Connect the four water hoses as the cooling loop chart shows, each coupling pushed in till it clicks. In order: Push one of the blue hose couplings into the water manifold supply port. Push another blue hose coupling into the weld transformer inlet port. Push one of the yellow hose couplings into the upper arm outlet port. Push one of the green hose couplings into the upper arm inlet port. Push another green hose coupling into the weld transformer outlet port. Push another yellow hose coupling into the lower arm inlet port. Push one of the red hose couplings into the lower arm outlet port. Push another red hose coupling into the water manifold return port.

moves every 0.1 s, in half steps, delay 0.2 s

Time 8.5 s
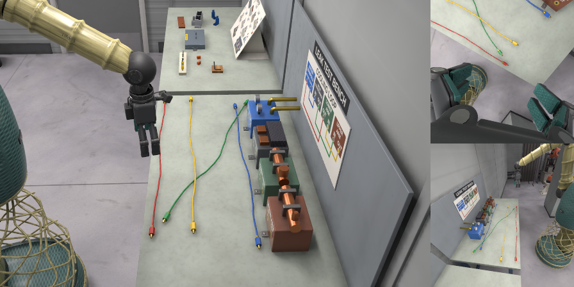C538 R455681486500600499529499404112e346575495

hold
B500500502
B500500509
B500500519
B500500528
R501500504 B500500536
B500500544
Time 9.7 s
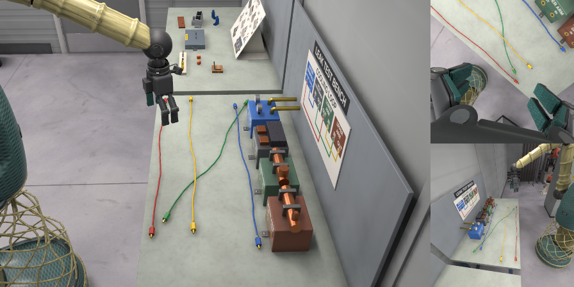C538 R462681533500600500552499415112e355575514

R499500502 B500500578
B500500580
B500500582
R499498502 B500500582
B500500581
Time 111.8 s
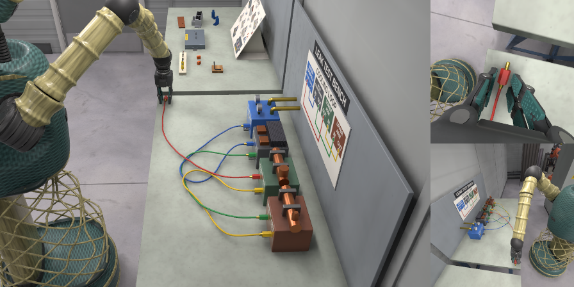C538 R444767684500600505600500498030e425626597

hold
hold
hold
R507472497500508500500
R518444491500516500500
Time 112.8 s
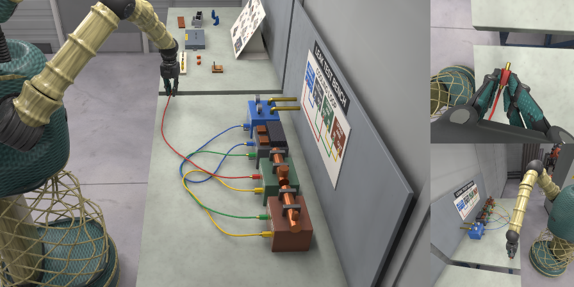C538 R458752678501600505597500474017e424618588

R602486457498536498500
R600486456498536498500
R600486456500538500500
R598488454500538500500e525516480
R594488454500538498500e525516482
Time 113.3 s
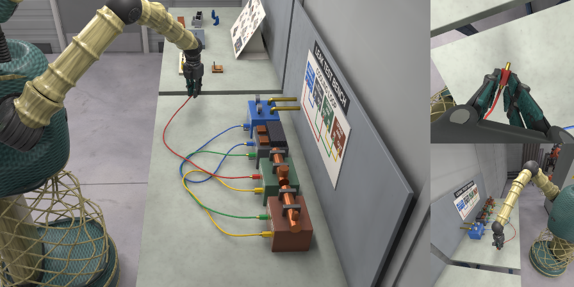C538 R486748667502600504582501442017e431620582

R586490452498538498500
R578492455498538500500
R568496454498538500500
R560500452500538498500
R544502452500538498500
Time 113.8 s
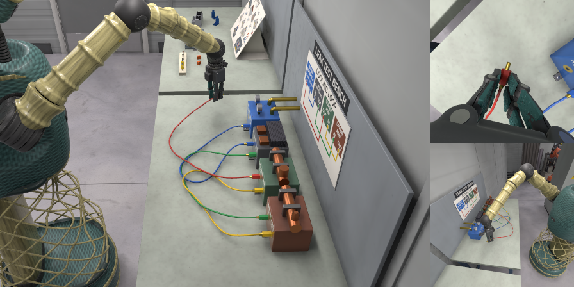C538 R509745655504600503556500417017e437625579

R531506454500538500500
R523512457498538500500
R521520457498538500500
R527532458498536500500
R534542461500532500500
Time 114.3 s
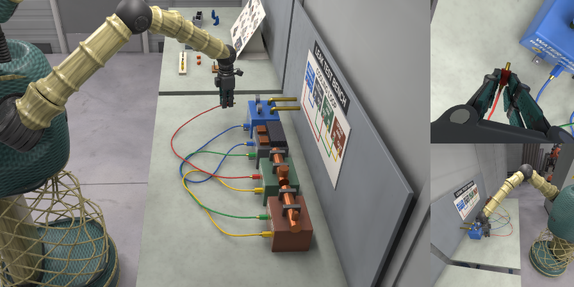C538 R518748643505600501523500403017e438625578

R536542475500522500500
R530534488500512498500
R515518496
hold
R500498500
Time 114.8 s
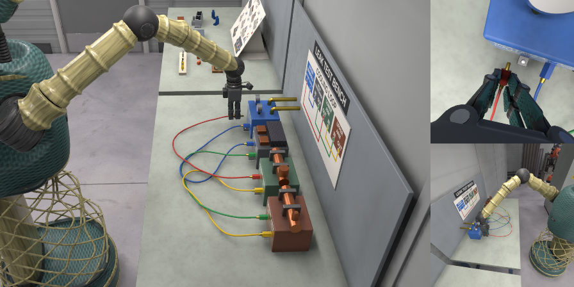C538 R526757637505600500505500400017e442632579

hold
hold
hold
hold
R502498500
R506500501
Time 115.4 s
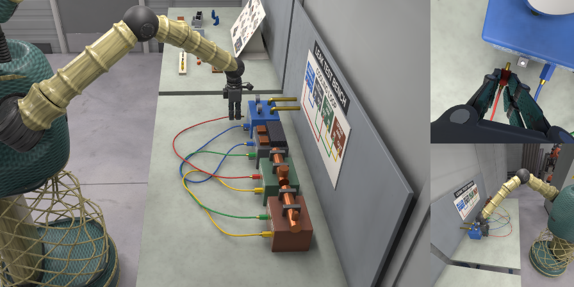C538 R526757637506600500505500400017e442632579

R510500500
R512500500
R512498500
R510498502
R510498502
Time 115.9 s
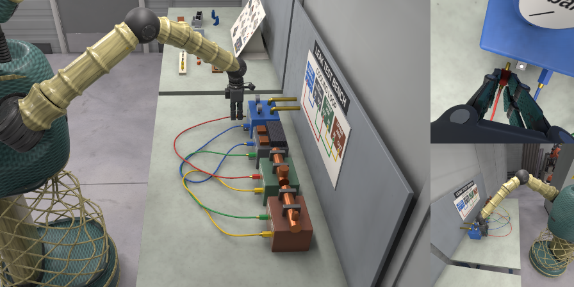C538 R529757637505600500505500400017e444634579

R510500500
R510500500
R512500500
R512500500
R514500500
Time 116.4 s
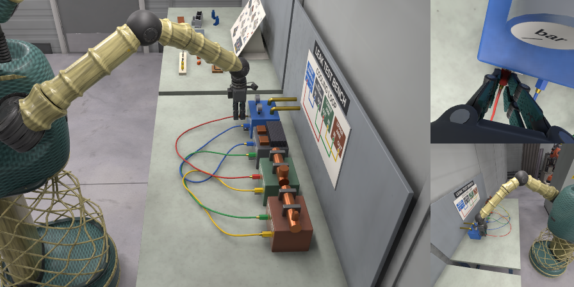C538 R531757637505600500505500400017e445636579

R516500500
R516500500
R520500501
R522502501
R522502501
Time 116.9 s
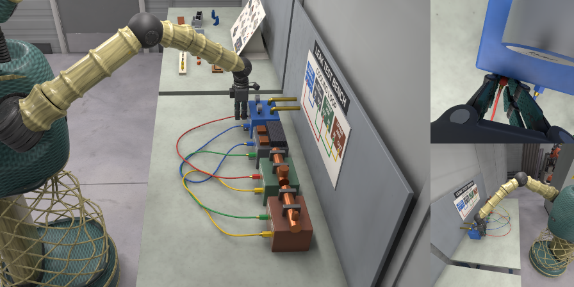C538 R533757637504600500505500400017e446638579

R502502500500500500500
R502500500500500498500
hold
hold
hold
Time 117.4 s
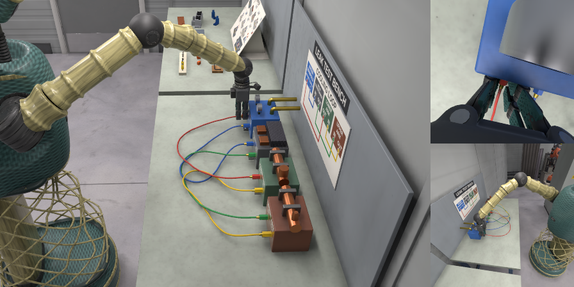C538 R534757637505600500505500400017e446638579

hold
R498500500
R496500499
R494500499
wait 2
R496500499500500500516
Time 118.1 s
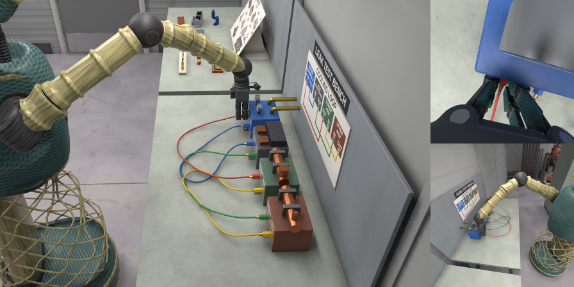C538 R534757637506600501505500400017e446637579

R498500500
R500496500
hold
R500492500
R496482501500500502504
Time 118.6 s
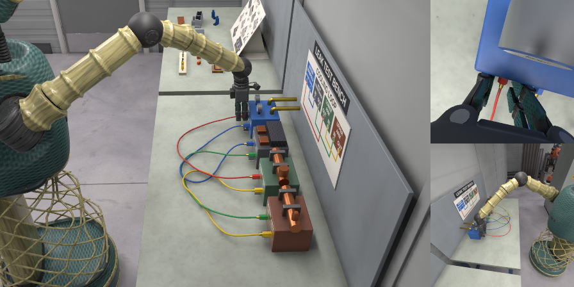C538 R534757637506600501505500400033e446637579

R484456502
R470436499500500500516
R452428499
R439434499500500500526
R431442500
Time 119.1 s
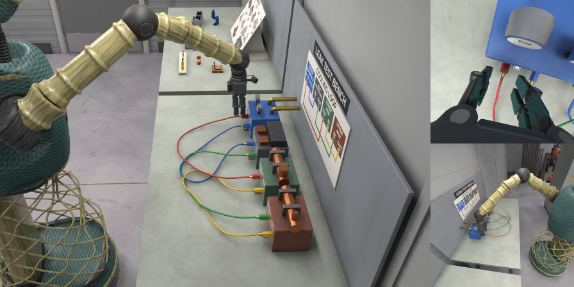C538 R527745637505600501505500400054e439627577

R427446499500500502524
R434452498
R448460498
R470480499
hold
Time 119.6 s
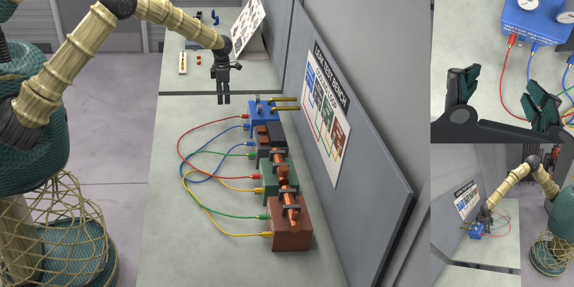C538 R510731636506600501505500400089e425610575

R500502502
hold
hold
hold
hold
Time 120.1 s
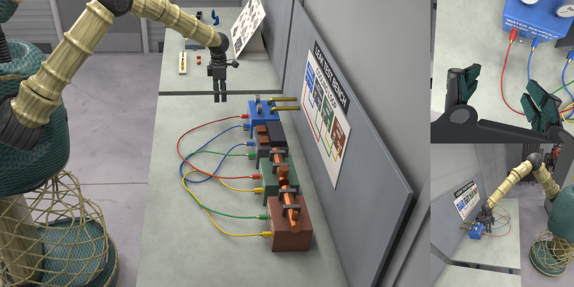C538 R509730636505600501505500400089e425609575

hold
hold
hold
hold
hold
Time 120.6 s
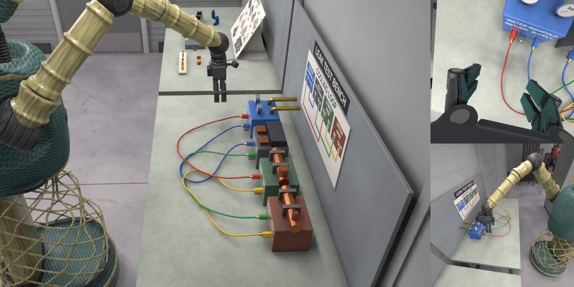C538 R509730636505600501505500400089e425610575

hold
hold
hold
hold
hold
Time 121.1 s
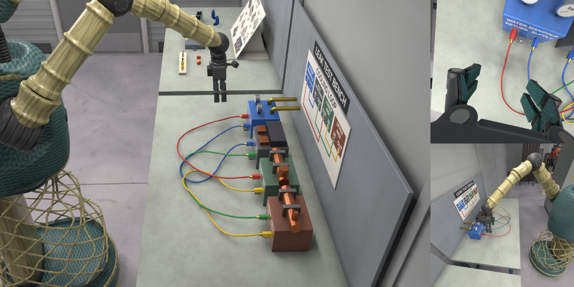C538 R509730636505600501505500400089e425610575

done
